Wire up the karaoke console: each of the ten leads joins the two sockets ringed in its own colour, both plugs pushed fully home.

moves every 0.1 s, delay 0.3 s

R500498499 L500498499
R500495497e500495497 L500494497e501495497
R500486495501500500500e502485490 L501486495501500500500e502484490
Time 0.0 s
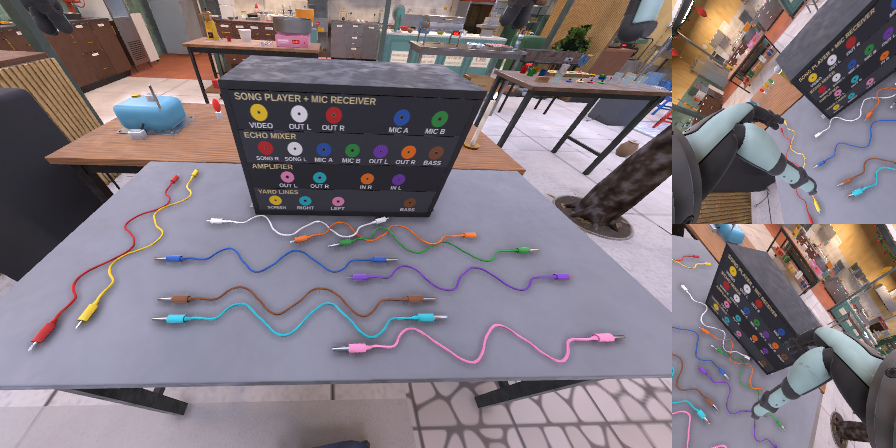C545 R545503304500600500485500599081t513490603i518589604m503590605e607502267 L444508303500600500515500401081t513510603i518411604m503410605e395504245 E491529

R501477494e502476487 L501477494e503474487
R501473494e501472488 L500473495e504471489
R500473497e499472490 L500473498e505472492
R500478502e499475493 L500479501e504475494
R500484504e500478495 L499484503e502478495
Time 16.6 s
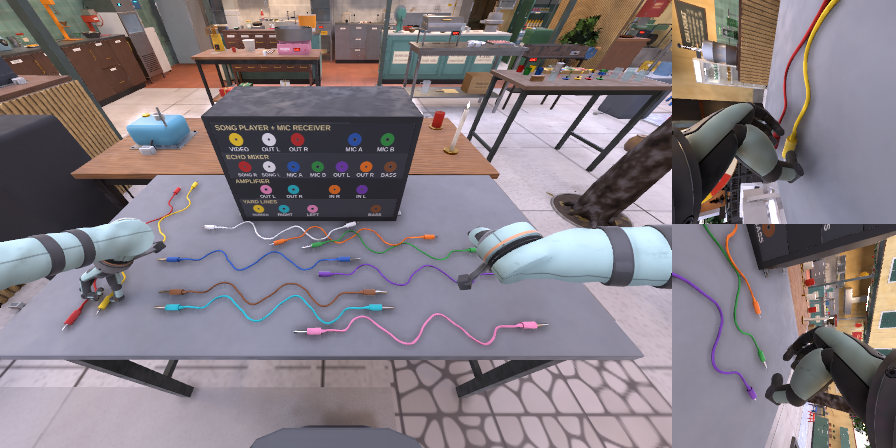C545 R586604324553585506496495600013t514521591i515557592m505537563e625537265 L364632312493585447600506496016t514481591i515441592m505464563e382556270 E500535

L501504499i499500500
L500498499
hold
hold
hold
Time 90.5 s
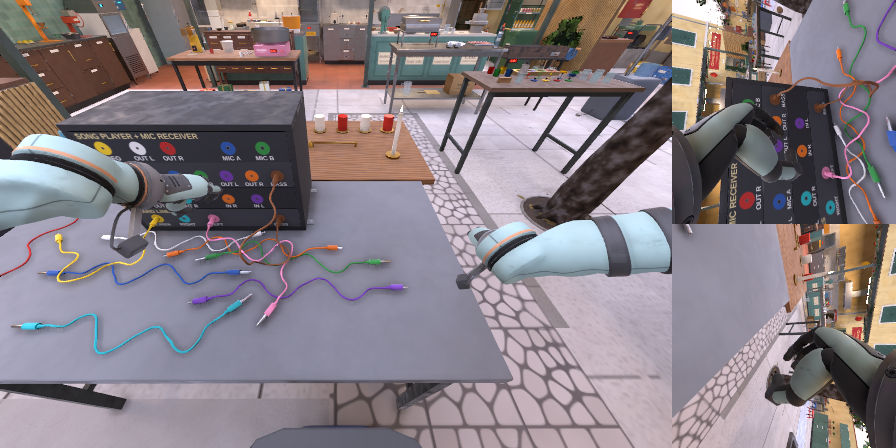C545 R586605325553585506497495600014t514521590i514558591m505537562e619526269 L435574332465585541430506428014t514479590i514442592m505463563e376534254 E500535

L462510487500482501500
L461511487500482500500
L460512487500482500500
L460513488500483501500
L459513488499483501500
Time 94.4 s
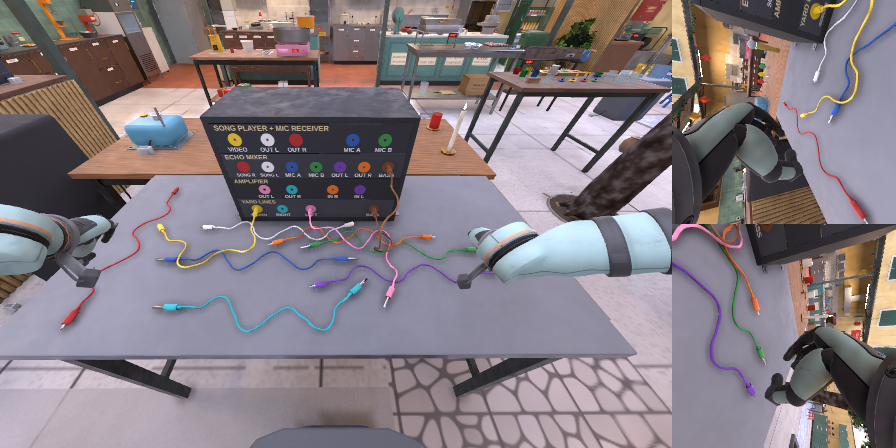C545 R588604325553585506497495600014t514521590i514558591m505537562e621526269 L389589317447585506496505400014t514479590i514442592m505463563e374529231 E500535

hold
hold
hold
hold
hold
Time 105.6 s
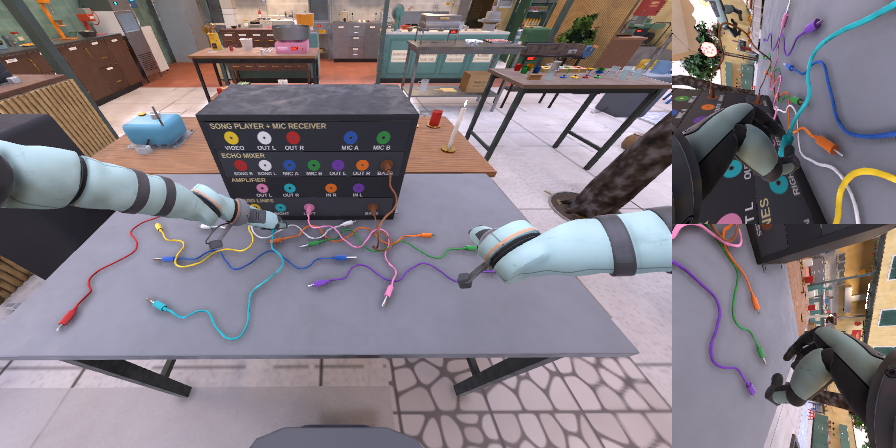C545 R586604324553585506497494600014t514521590i514558591m505537562e619525268 L460619361505585553400506501004t515473591i515452592m506462553e411531292 E500535

hold
hold
L500499499
hold
L501499502499500500500
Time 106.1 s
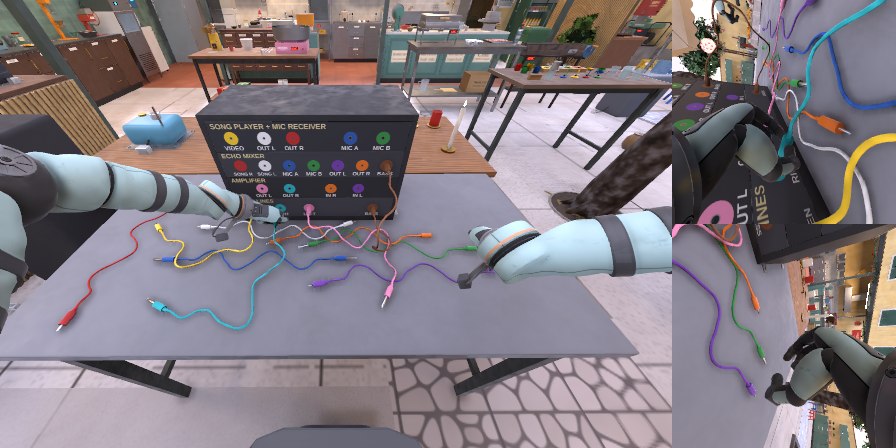C545 R586604324553585506497495600014t514521590i514558591m505537562e619525268 L460621368505585553400505500004t515473591i515452592m506462553e415536295 E500535

L503498506497500500500
L504497506
L503498502499500500500
hold
hold
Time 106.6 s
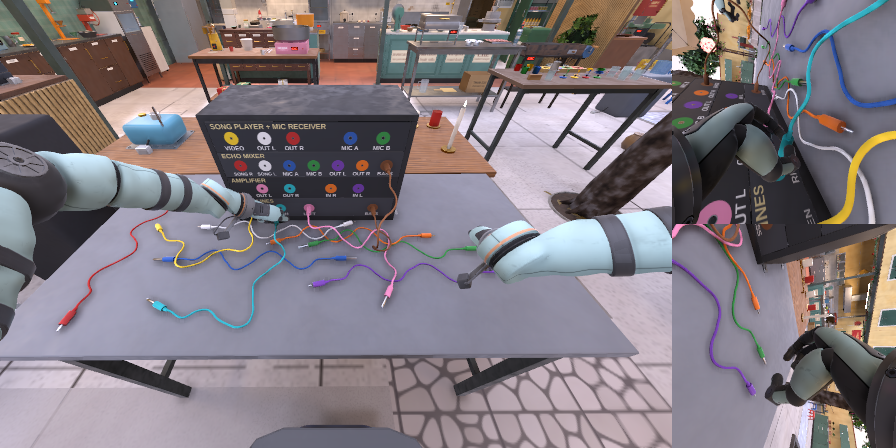C545 R586604324553585506497495600014t514521590i514558591m505537562e619525268 L460621369505586551400505500004t515473591i515452592m506462553e417537296 E500535

hold
hold
L500498498
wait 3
L500498499e500504501
L500497501e500505501
L499498502e500506501
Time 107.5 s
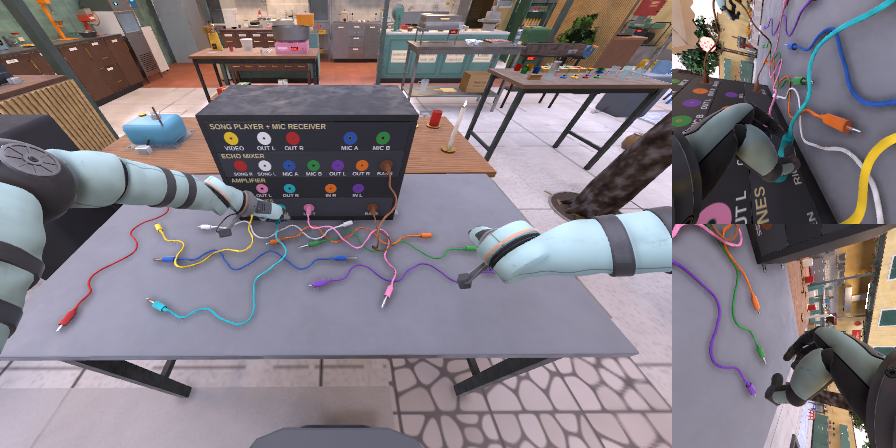C545 R586604324553585506497495600014t514521590i514558591m505537562e619525268 L461621370505586550400505500004t515473591i515452592m506462553e419536296 E500535

L499498503e502505501
L499499503e503506502
L500498503e503506502
L499498504e503507502
L499498504e503507502
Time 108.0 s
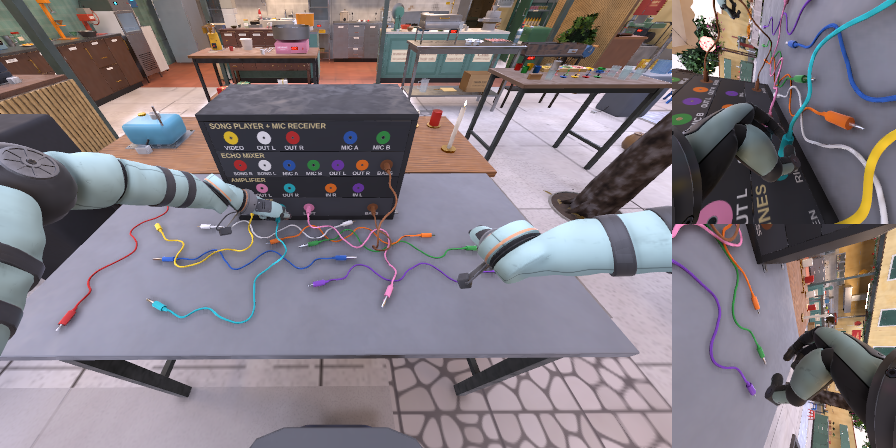C545 R586604324553585506497495600014t514521590i514558591m505537562e619525267 L461620371505586550400505500004t515473591i515452592m506462553e418538296 E500535

L499498502e502506502
hold
hold
hold
hold
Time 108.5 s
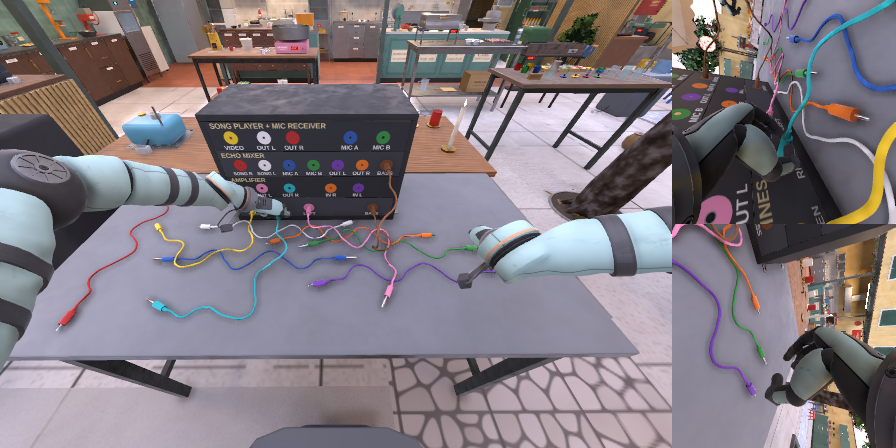C545 R586604324553585506497495600014t514521590i514558591m505537562e619525267 L461621373505586550400505500003t515472590i515452592m506462553e418540297 E500535

L499499502t501478486i505521484
L498499505t501478485i505522483
L498498506e504510503
L498498507e503510502
L498499506i505522482
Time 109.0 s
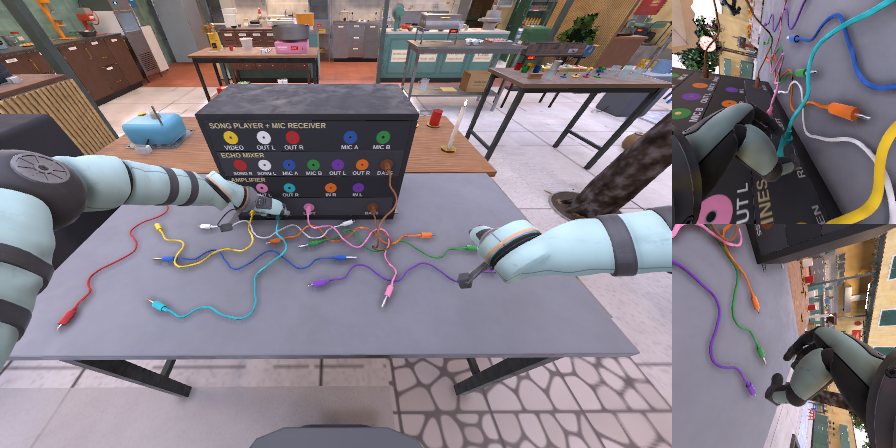C545 R586604324553585506497495600014t514521590i514558591m505537562e619525267 L461621374505586550400505500003t516472590i515452592m506462553e419540297 E500535

L499498506
L499497506
L498498507
L498498508
L498498509t502479486
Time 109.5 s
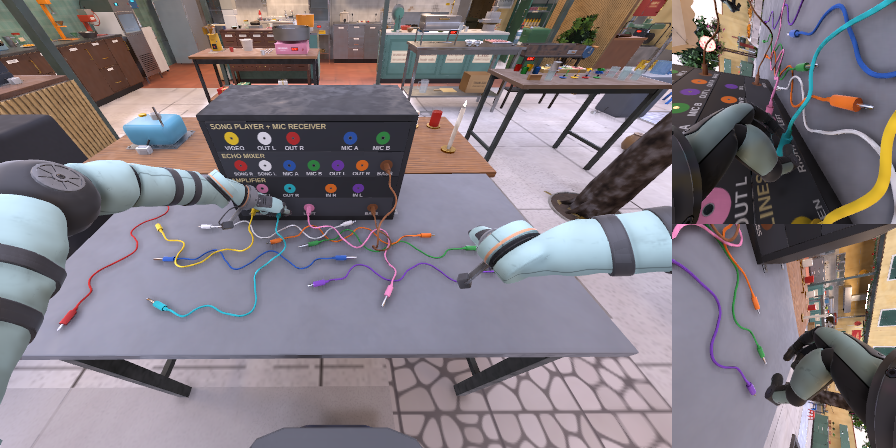C545 R586604324553585506497494600014t514521590i514558591m505537562e619526268 L460621377505587550400505500002t515472590i516452592m506462553e420543299 E500535

L498497510e504508502
L498497508e503508501
L498497506e504507502
L498497506
L498497507
